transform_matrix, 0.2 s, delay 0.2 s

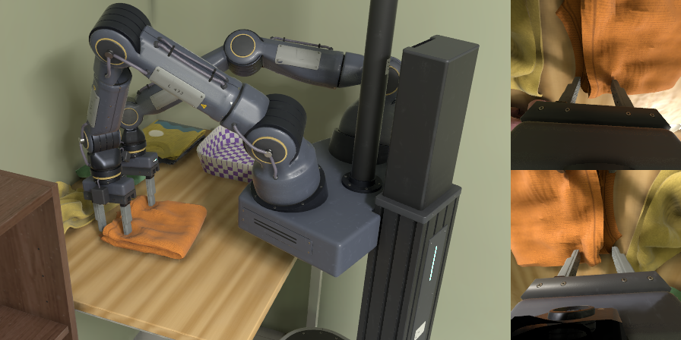R 460 235 33, -16 6 -99, 90 42 -12, 60. L 405 352 33, -15 4 -99, -93 -34 13, 58. Base. Camera -640 1093 866, 57 -67 -48, -75 -66 3
right matrix: -0.406 0.900 -0.158 0.460 0.906 0.419 0.060 0.235 0.120 -0.119 -0.986 0.033; gripper: 0.060
left matrix: 0.328 -0.933 -0.146 0.405 -0.941 -0.336 0.036 0.352 -0.083 0.126 -0.989 0.033; gripper: 0.058
base: 0.000 0.000 0.000

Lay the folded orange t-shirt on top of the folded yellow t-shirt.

right matrix: -0.406 0.900 -0.158 0.460 0.906 0.419 0.061 0.235 0.121 -0.119 -0.986 0.030
left matrix: 0.328 -0.934 -0.144 0.406 -0.941 -0.336 0.038 0.353 -0.084 0.123 -0.989 0.031
